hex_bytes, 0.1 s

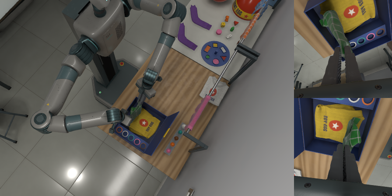R -99 1279 271, 23 96 17, -83 10 54, 2. L -28 1279 374, -25 91 -33, 63 -10 -77, 9. Base. Camera 1586, 1 95 30, 100 -1 0

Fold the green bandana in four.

81178B83883B8107E3FB284386A8237D581E81EF77800800800
